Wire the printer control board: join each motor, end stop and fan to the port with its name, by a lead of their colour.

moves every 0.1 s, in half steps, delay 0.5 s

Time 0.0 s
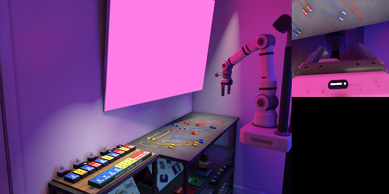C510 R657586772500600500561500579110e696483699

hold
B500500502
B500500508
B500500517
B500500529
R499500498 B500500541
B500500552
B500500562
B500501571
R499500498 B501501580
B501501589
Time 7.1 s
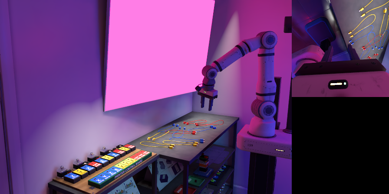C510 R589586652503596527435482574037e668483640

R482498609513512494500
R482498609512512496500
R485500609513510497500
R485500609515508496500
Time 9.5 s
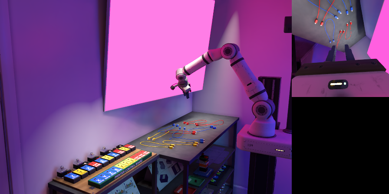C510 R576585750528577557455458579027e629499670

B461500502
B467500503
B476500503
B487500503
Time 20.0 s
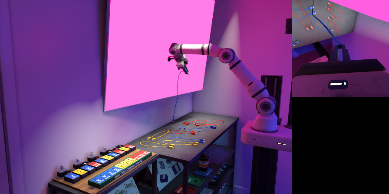C510 R577541761548576544527439575011e631506692

B538499488
B542499486
B546499486
B549499485
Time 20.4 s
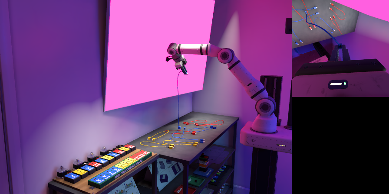C510 R573541755548576544527439575011e628506686

B551499485
B554499484
B556499484
B558499483
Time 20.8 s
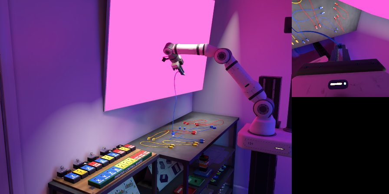C510 R566541743549576543529439574011e619506674

B559499483
B559498483
B559498483
B559498484
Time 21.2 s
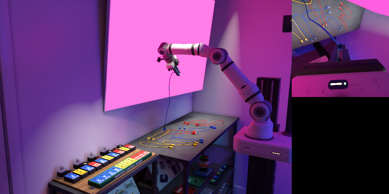C510 R556541728550576542531439573011e608506657

B559498485
B558498486
B556498486
B554498488
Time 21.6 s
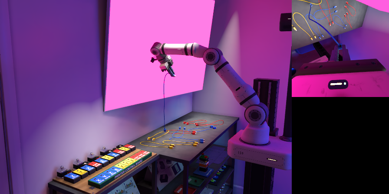C510 R545540710551576541533439572011e594506638

B552498490
B549498491
B545498492
B541498494
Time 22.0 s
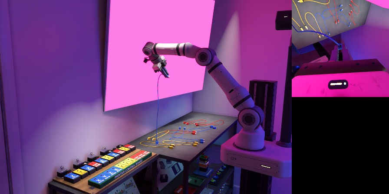C510 R533541694552576539535439571011e580506620

B538498496
B534498498
B529499499
B524499501
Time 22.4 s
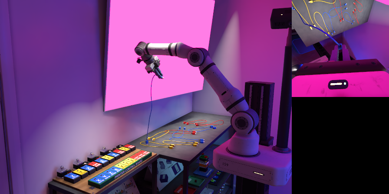C510 R521541678554576537538439570011e564506601

B520499501
B515499500
B509499499
hold
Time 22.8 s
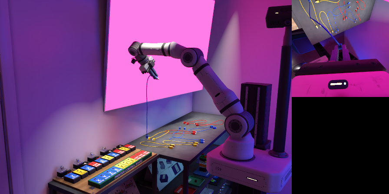C510 R514541668555576536540439569011e555506591

hold
hold
hold
B500500500
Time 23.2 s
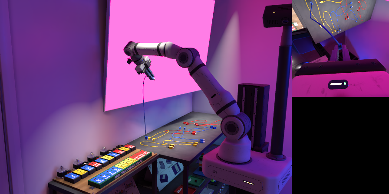C510 R508541662555576536540439569011e551506586

hold
hold
hold
hold
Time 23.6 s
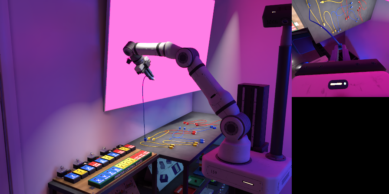C510 R509541663555576535540439569011e551506586

hold
hold
R491516482504506505500
R482532461509512508500
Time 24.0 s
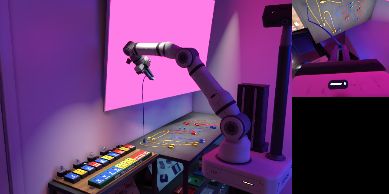C510 R508541662555576535540439569011e551506586

R470546440512516511500
R461554426512520516500
R458556421515524519500
R455552418516524520500
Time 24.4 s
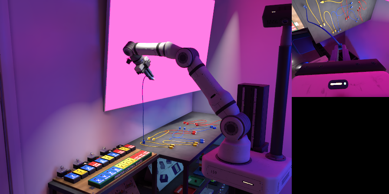C510 R508541662555576535540439569011e551506586

R452550418515524519500
R451546419515524519500
R456536432512522516500
R462526443511518514500
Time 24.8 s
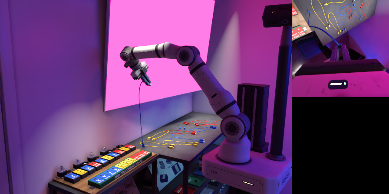C510 R502550651553577536552438558011e551504580

R465526446510516513500
R461530442511518514500
R455540434514520514500
R453550428515522516500
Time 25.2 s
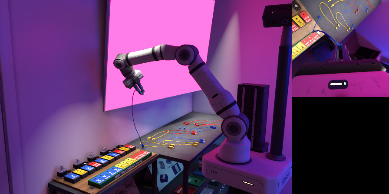C510 R492561634548580537569440540011e548503573

R451558426517524518500
R454562429517524518500
R458568434517524518500
R461568442515522519500
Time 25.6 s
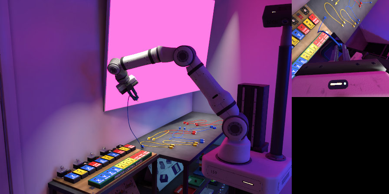C510 R484567621545581537580445524011e544504568

R470558452512518516500
R477548462509516511500
R474552462510516513500
R469564455512518516500
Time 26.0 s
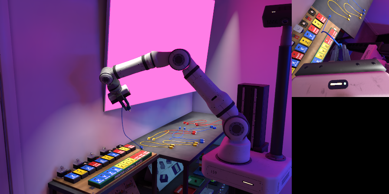C510 R472581604541581541589454501011e535510561

R465574446515522519500
R462578443515524519500
R462578443515524522500
R464580442515524522500
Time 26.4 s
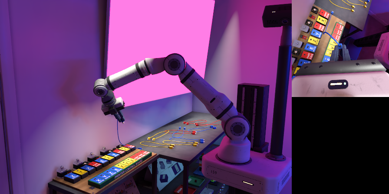C510 R467592595539582543592463486011e531513557

R466582445515522519500
R467586449514520517500
R474592462510516513500
R484592477505510509500
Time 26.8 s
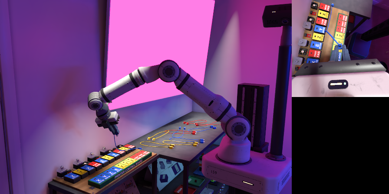C510 R459607584536582545592477468011e523522552

R493578491502504506500
R499556498
R500528500
R500508500
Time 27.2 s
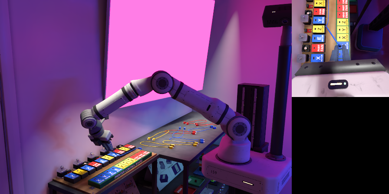C510 R451625572532581549587495451011e515534545

hold
hold
R500510500502500499500
R498522501
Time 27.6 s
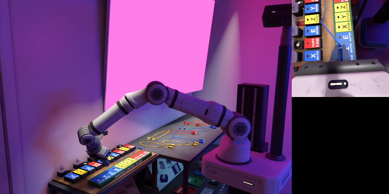C510 R449643569531581550585500447011e510545543

R497522500
R500512500
R500508500
R500508500
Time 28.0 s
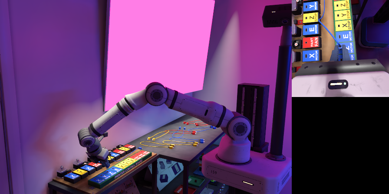C510 R449643569531581550585500447011e510545543

hold
R500504500
hold
hold
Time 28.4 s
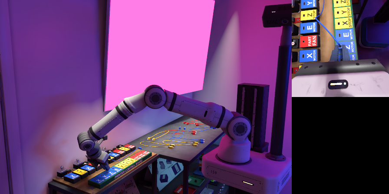C510 R449647569531581550585500447011e509548543

R500510500
R500516500
R500524500
R501530502
R501532502
R501528502
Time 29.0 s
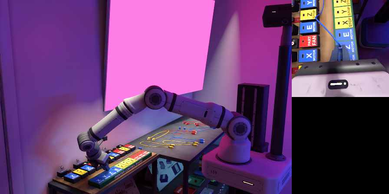C510 R449648569531580551585500447011e508549542

R500528500
hold
hold
R500514500
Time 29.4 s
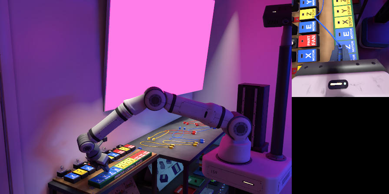C510 R449649569531580551585500447011e508551542

R499500498
R499498498
hold
hold
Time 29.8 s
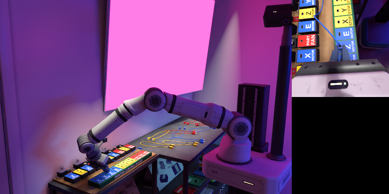C510 R449649569532580551585500447011e507551542

R499498498500500500514
hold
hold
hold
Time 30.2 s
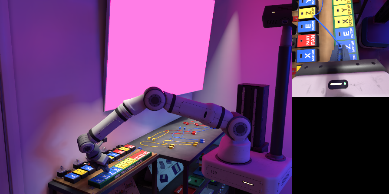C510 R449649569531580551585500447011e508550542

hold
hold
hold
hold
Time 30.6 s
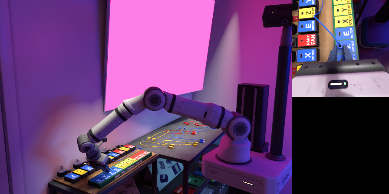C510 R449649568531580551585500447025e508550542

R492476486
R484450474
R488430466499494496500
R499422470495488491508
R519430485490480485500
R536442500488474479500
R543452509488472476500
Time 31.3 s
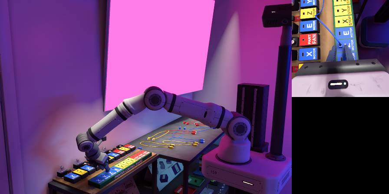C510 R447646567531580551585500447025e508550542

R543456512487472477500
R542460515487472477500
R541462519488472479500
R539464523488472479500
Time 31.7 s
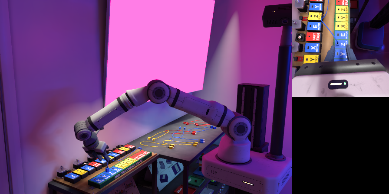C510 R449631562532580550590490458033e512542539

R538466526488470479500
R538470528487470477500
R537472530487472477500
R535476534487472480500
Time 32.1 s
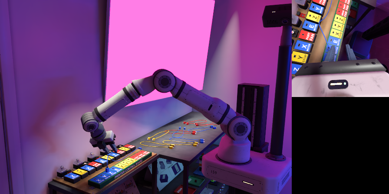C510 R458622564535579550594472479033e518530541

R534478539487470480500
R534480542488470479500
R531484545488472479500
R529488549488472479500
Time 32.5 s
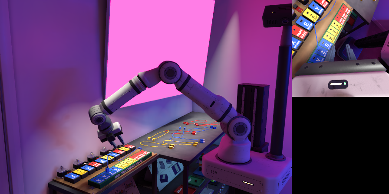C510 R467615570536578550590456504033e524521543

R528492554488470479500
R528494557487470477500
R526496558487472477500
R523498561488472479500
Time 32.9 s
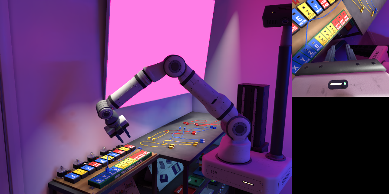C510 R474610579537578551578444527033e530514547

R524500562487470480500
R526500564487470480500
R526500564487472477500
R523500564487472477500
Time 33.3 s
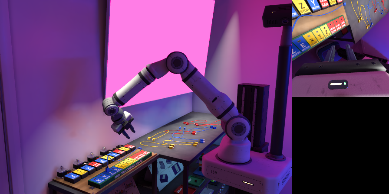C510 R480608590539576552560437549033e533511553

R523502561485472478500
R523502561487470480500
R520504561488470479500
R515508560488472479500
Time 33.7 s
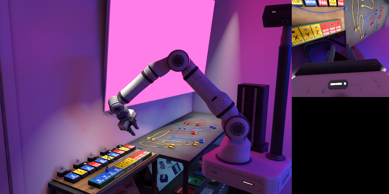C510 R486608604539576552537435566033e536509559

R512512560485472478500
R511514558485472478500
R508518555487472480500
R506522552488470479500
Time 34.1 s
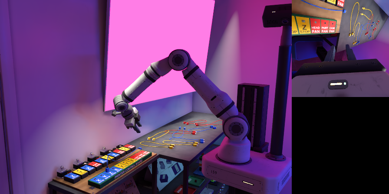C510 R491609617540575553511439578033e538508565

R503524552487470477500
R497528551485472478500
R493532549487472480500
R491538546487470480500
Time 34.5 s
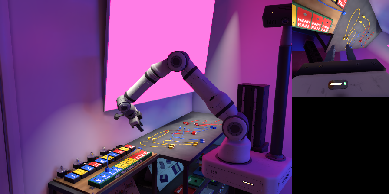C510 R493612630541574553485448584033e538510571

R487542544487470480500
R481544543487470480500
R480548542488470479500
R480550542488470479500
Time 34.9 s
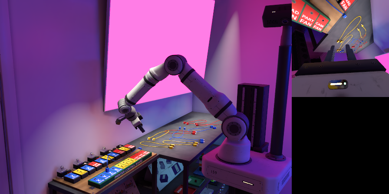C510 R493618641541573554459462583033e535515578

R480550542488470482500
R480558542488470482500
R482566538489472483500
R486566524493480488500
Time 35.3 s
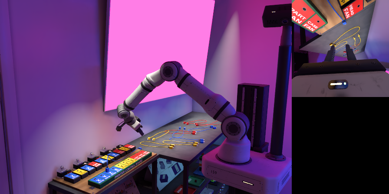C510 R490627651540573556437478574033e531523584

R494556512498490494500
R498532504
hold
hold
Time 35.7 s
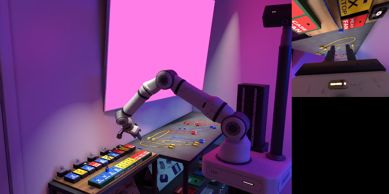C510 R486639660539572558420495560033e526534590

hold
hold
hold
R515502516493502503500
